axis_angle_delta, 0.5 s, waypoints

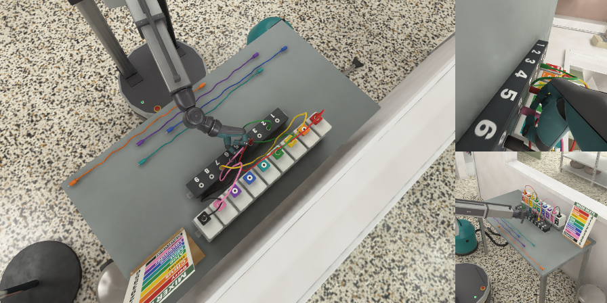R 857 -43 59, 87 -11 -48, 13 99 -1, 0, tips 16 35 106, 19 56 103, 7 32 70, -8 29 64, -17 31 56. Base. Camera 1008 -258 948, -20 18 -96, 61 79 2

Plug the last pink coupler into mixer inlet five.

position: 0.2 0.0 -0.9; rotation: -0.95 -0.31 0.06 0.2; thumb: 0.4 2.0 -1.5; index: 0.4 -2.0 -1.5; middle: 0.0 0.0 0.0; ring: -0.1 0.0 -0.1; little: 0.0 0.0 0.1
base: 0.0 0.0 0.0
